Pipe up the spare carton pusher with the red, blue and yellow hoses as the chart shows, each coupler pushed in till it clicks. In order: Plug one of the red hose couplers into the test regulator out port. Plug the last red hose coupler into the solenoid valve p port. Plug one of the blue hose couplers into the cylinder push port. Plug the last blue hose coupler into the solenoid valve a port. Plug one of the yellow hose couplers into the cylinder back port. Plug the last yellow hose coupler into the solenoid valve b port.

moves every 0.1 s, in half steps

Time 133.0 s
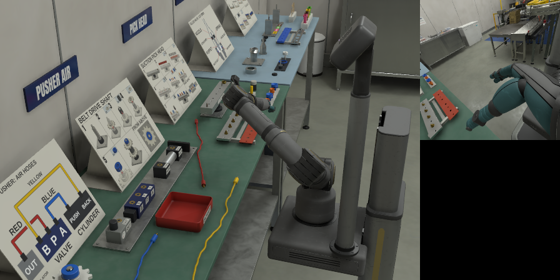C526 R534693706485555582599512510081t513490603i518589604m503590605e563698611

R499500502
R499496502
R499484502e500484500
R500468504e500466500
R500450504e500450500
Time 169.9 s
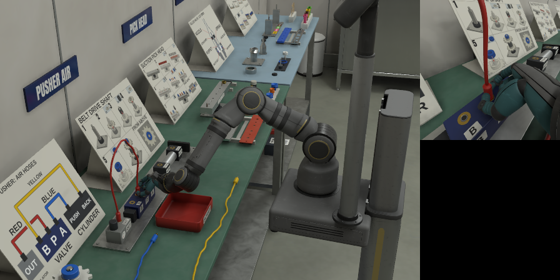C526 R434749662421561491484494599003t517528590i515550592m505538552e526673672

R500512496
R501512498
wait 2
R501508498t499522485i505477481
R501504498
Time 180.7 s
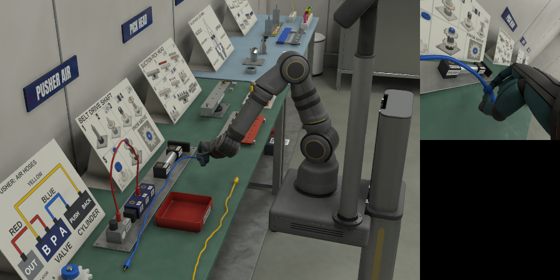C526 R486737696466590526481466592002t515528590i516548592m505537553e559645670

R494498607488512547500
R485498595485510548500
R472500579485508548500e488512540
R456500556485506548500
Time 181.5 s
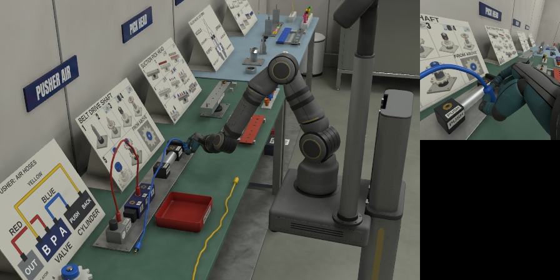C526 R470737715425564516503479598002t515528590i516548592m505537553e553650682

R426504513481500546500
R425506509480500544500
R426510503480496539500
R429516495481494531500
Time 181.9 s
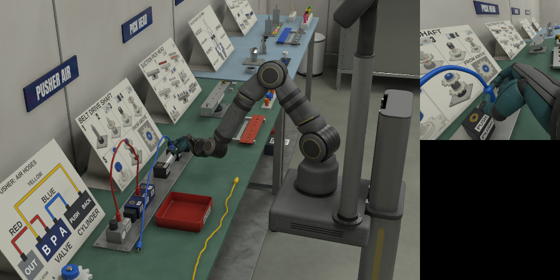C526 R457737716412546509506491599002t515528590i516548592m505537553e546657688

R433518490483492521500
R444516488486492514500
R459512490490492509500
R477508493
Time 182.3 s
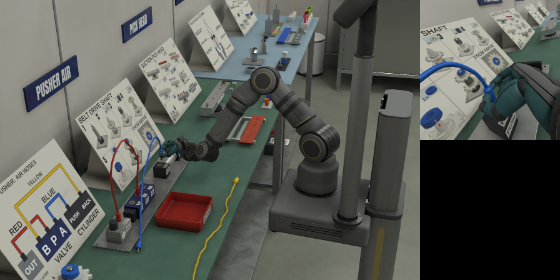C526 R448740714408539502502499600002t515528590i516548592m505537553e541663691

hold
hold
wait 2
R499506502
R499512502
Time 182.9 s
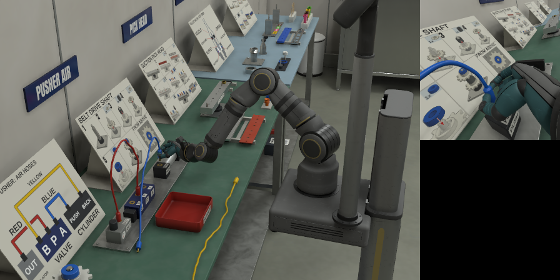C526 R447740713408538501501500600002t515528590i516548592m505537553e540664692

R499518502
R499518502
R499514502
R499512502t503521487i505479482
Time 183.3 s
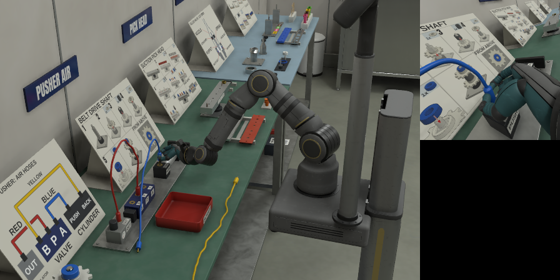C526 R447743713408538501501500600002t515528590i516548592m505537553e538666692

R502510501
R502508501
R500508500
R498506499
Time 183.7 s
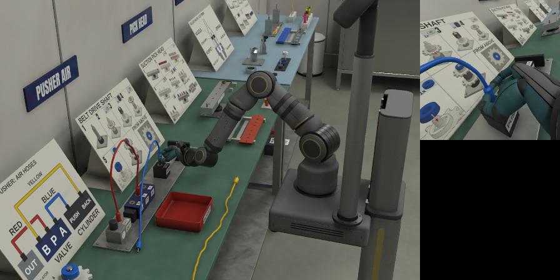C526 R447745714408538501501500600002t515528590i516548592m505537553e538667693

R499506497
hold
hold
R499508497
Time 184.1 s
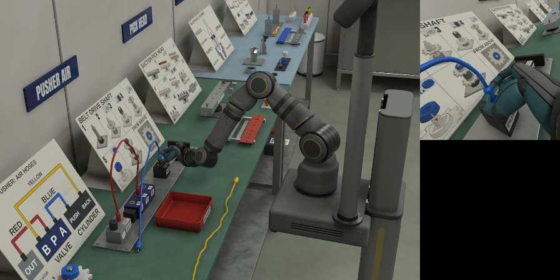C526 R447745713408538502501500600002t515528590i516548592m505537553e537667693

R499512497
R500516496
R500520496
R498520495
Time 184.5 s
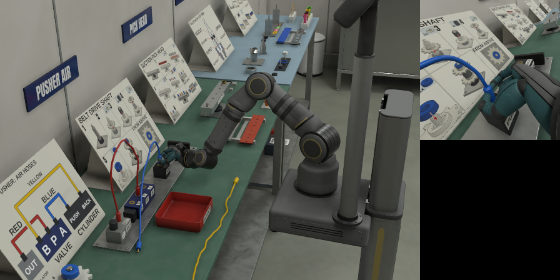C526 R447746713407538502502499600002t516528589i516548592m505537553e537668693

R500524496
R499526493
R499528493t501521489i505479482
R499528491t501521487i505479484
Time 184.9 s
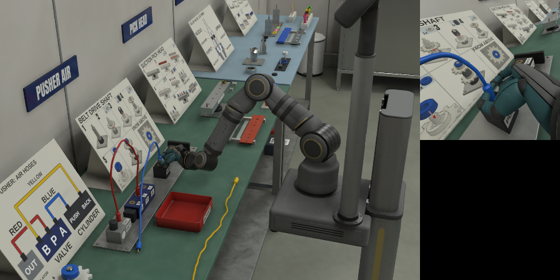C526 R447748713407537502501499600001t518529589i516548591m505537553e536670693

R499524491
R501516492
R502516490
R501516487
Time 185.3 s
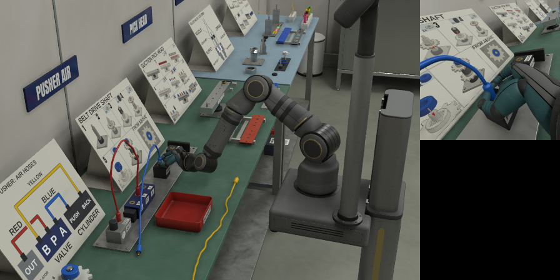C526 R447749713407537502502499600001t518530588i515549592m505537553e535671693

R501516486
R501516492
R501514496
hold
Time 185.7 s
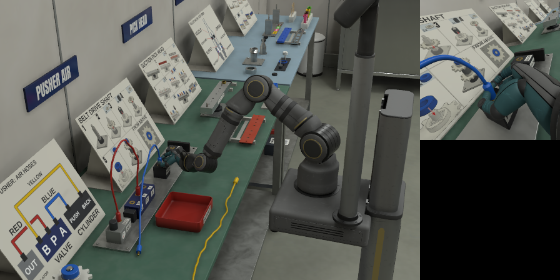C526 R447749712407538502501499600001t518530588i515549592m505537553e535671693

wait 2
R501510498
R501506498
R500502500
R500498500
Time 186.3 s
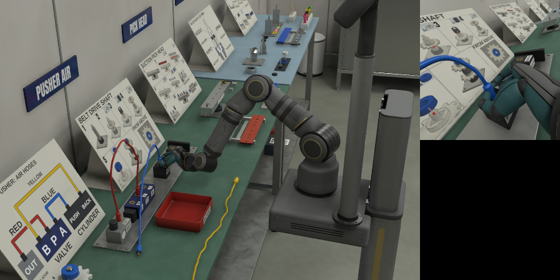C526 R447749712408538502501499600001t518530588i515549592m505537553e535670693

R500496500
R500494500
hold
hold
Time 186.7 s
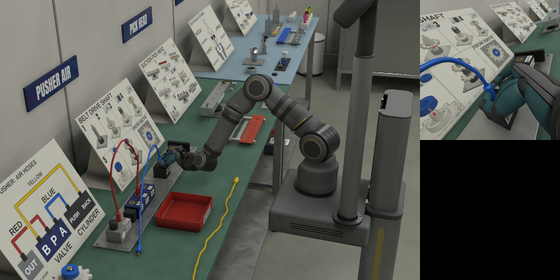C526 R447748712408538501501500600001t516530589i515549592m505537553e536670693

R500498500
R500502500
hold
hold
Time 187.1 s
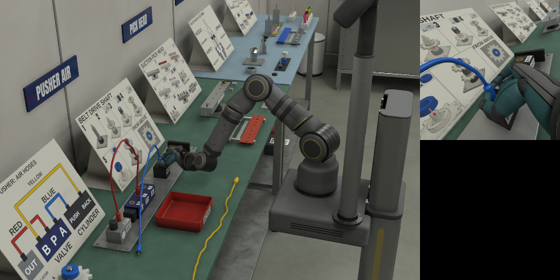C526 R447748713408538501501500600001t516529589i515549592m505537553e536670693

hold
Rt501511495i503487493
Rt499500500i500499500
Rt500499500i500501500
Rt500499500i500501500
Rt500498499i500501499
Rt500498500i500502500
Rt499491501i499508499m500499503
Rt498492502i499509499m500500505
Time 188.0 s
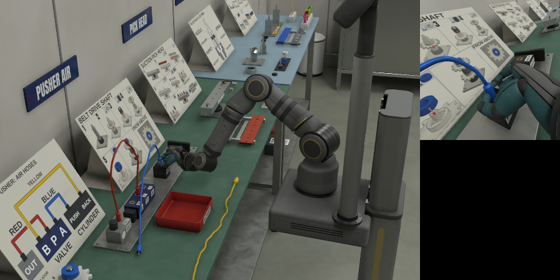C526 R447749712408538501501500600008t516525589i515554592m505537553e536670693

Rt498495501i499506499m500500505
Ri500501500m500500505
R504498501t499500500m500500505
R510496502
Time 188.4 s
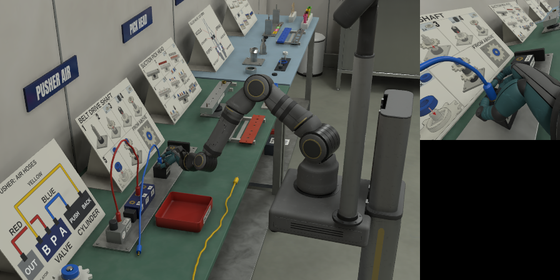C526 R447749712408538501501500600015t514520590i514559591m505537560e536670693

R523492501
R538488496500498500500m500500501
R547484484501492496500e529468503
R547480469507484494500
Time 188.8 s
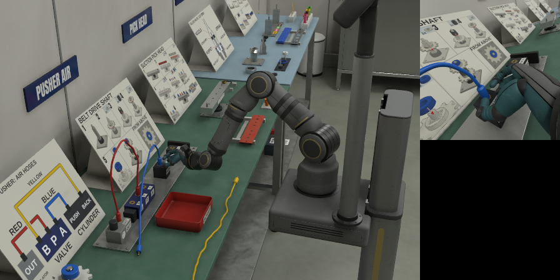C526 R452747712408539500500500600015t514520590i514559592m505537562e538667693

R536478448510474491500
R520478424515466489500
R503478406517460485500
R492478396519458486500
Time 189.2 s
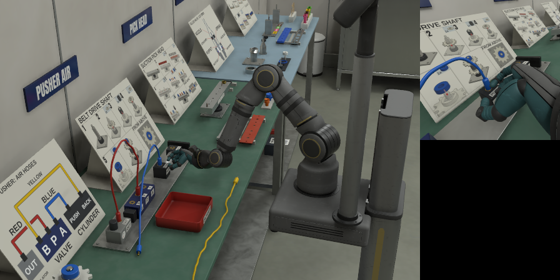C526 R456744700411545488483493598015t514520590i514559592m505537562e543660690

R487476392519458486500
R486476389520458487500
R486476389520458487500
R486476389520456487500
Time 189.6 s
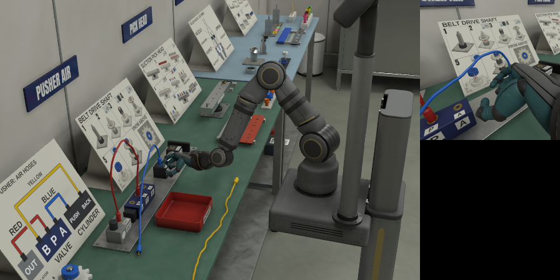C526 R455741684419553475462485591015t514520590i514559592m505537562e544656684

R486476389520456487500
R486476389520456487500
R486480391520458487500
R482486394521458485500
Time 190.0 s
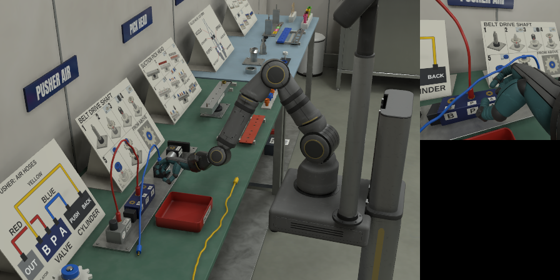C526 R453737662433563462437478574015t514520590i514559592m505537562e546652678

R481496397521460485500
R477504400522460483500
R479514403522460483500
R475520406522460483500
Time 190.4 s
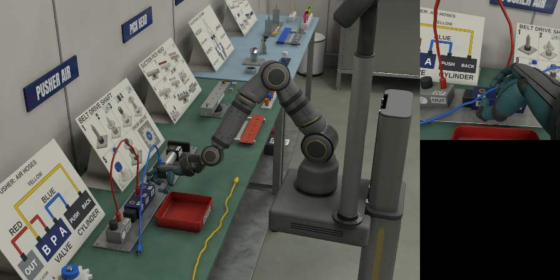C526 R450737645449574457420477555015t514520590i514559592m505537562e544653673

R475522406524460484500
R474522408524460484500
R474524408523460481500
R474524408523460481500
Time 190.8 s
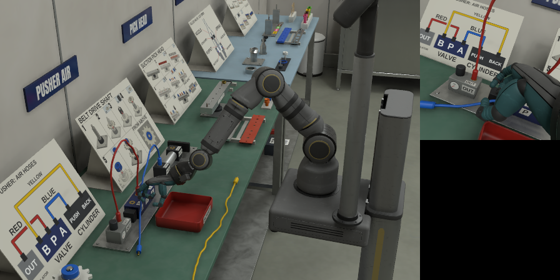C526 R446742629467585458407479532015t514520590i514559592m505537562e539656666

R476526409522462483500
R477530413522462483500
R480536425520466487500
R484544442517470490500
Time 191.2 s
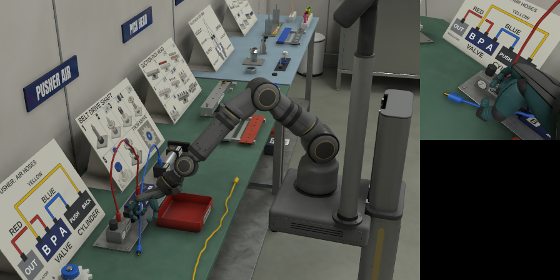C526 R443747616483591463402486511015t514520590i514559592m505537562e534661654

R490544461514478493500
R494538478510486496500
R497524490
R499512497
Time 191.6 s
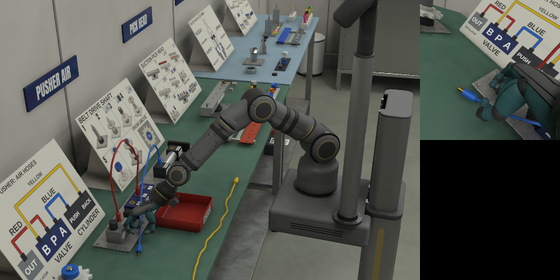C526 R442754609491595470401490497015t514520590i514559592m505537562e531667648

hold
hold
hold
R502508494
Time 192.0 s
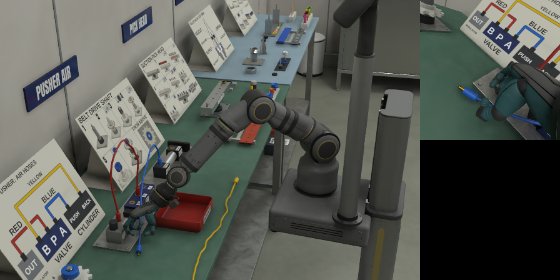C526 R442755609491595470401490497015t514520590i514559592m505537562e531667648

R503520486
R504536478
R506544474
R504538480
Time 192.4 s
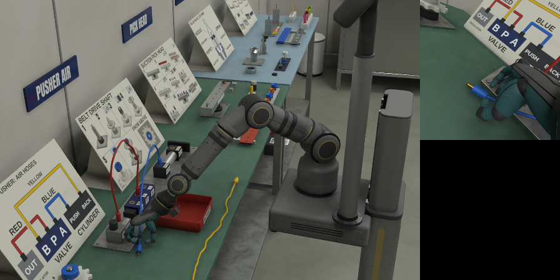C526 R442761605491595470401490497015t514520590i514559592m505537562e529670646

R503528488
hold
hold
R500500500
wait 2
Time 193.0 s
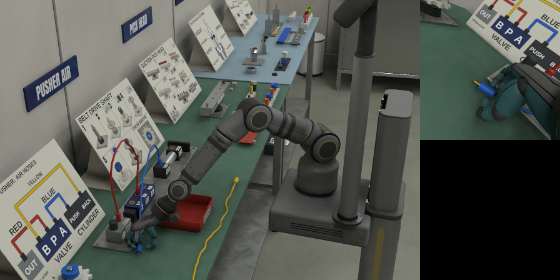C526 R442763604491595470401490497015t514520590i514559592m505537562e528673645

hold
R501502503t500505500i500495500
hold
Ri501495500
Ri501495500
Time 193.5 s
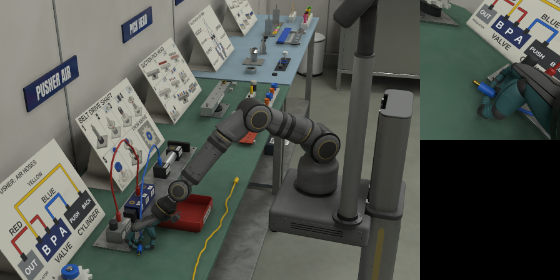C526 R442764604491595470401490497009t514524590i515554592m505537562e528673645

Ri501495500
Rt500501500i500495500
Rt500502500i500495500
Rt501500500i499500500
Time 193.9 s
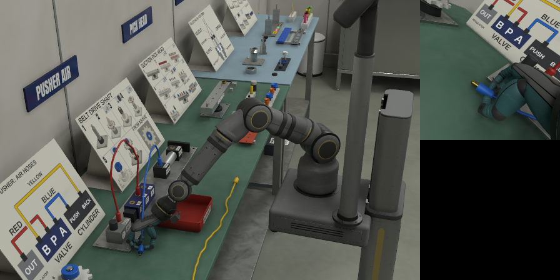C526 R442764604491595470401490497005t514525590i515550592m505537562e528673645

R499494502t501508496i501492495m500500499
R501484503502500501500t502516491i503484489m500500497
R502466505503498503500t503522486i505479484
R505450509507494505500t502517491i504484489m500500497
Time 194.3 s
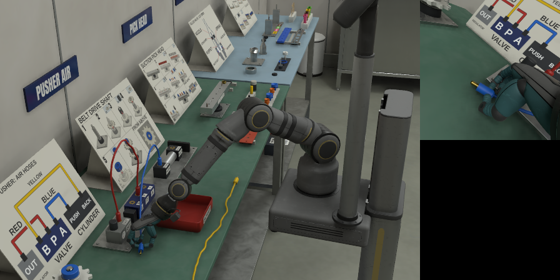C526 R442762604491595471401489496002t515527589i516548591m505537560e529671645

R509438516513490510500t502515493i503486492m500500497
R512432524520484514500t501510496i502490495
R516430536526480521500m500500497
R519432544529476525500
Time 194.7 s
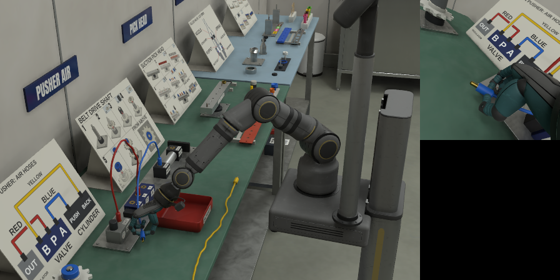C526 R444751608485597479402482487002t514528590i517548591m505537557e534664646

R521434549530474527500
R520436551532474528500m500500498
R519440551533474526500t502511494i500488493m500500498
R516446552533474526500t502510495i499490494
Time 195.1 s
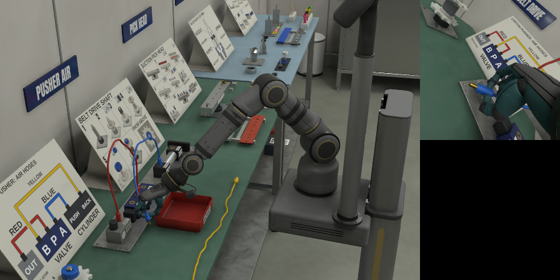C526 R447741616472596493409471469003t514528590i517548591m505537554e541655653

R512456556533474526500m500501498
R510464560533474526500
R508472561532474528500
R506474561532474528500
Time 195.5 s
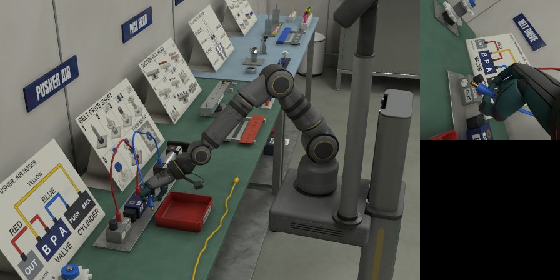C526 R448734626457590506421466450003t514527590i515548591m505538553e546651659

R505478562532474528500
R505478562533474526500
R505478562533474526500e517492539
R503478562533474526500e517494537
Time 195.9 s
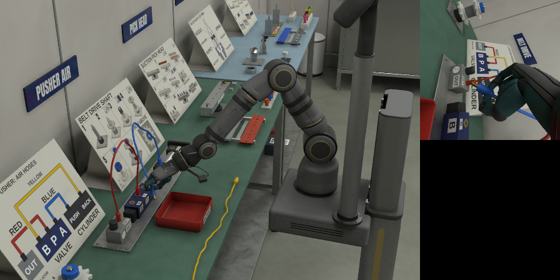C526 R448730635444582514433465434003t514527590i515548591m505538552e549649665

R503478564532474528500e516496535
R504480564532474528500e515496527
R504484564532474528500e510496523
R502490565533474526500
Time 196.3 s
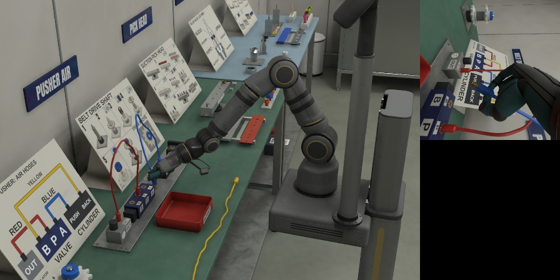C526 R449726647427566518452470418003t514527590i515548591m505538552e551648671

R498498568533474526500
R497510572533474526500
R496518574532472528500
R494524575532474528500
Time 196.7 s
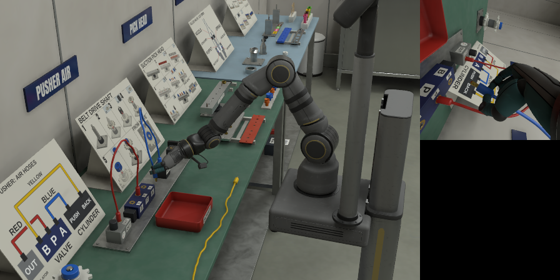C526 R448726658416551518469481407003t514527590i515548591m505538552e550650675

R490528574530474527500
R486530568527478524500
R475534557522480520500
R464538546517486516500
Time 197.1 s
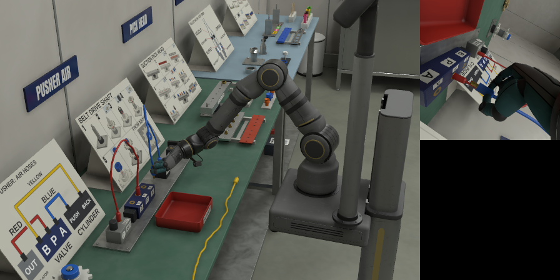C526 R445731669407535512485494401003t515527590i515548591m505538552e544655682

R455542532513490512500
R452542522510494508500
R462532513t501511495i502489493
R473522509504498501500t502514494i503487492
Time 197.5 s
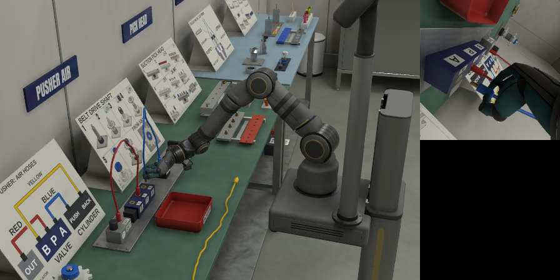C526 R438737673405529509490499401003t514527590i516548591m505538552e536664685

Rt502513494
Rt502510496i501490494
hold
R500500500
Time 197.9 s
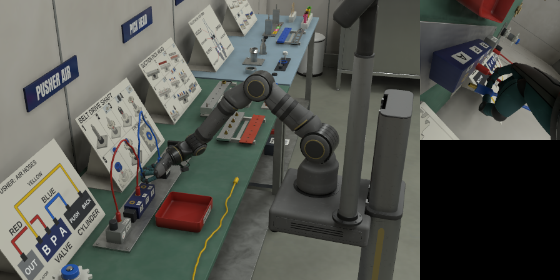C526 R436739674405529509490500400002t514527590i522547591m505538552e535665686

Rt502510495i495491494
hold
hold
Rt504510495i496490494
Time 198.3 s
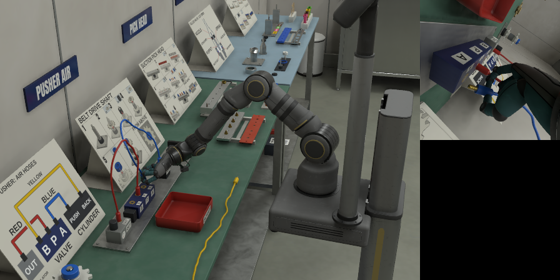C526 R436739674405529509490500400002t513528590i521547591m505538552e535665686

hold
hold
hold
Ri502490494
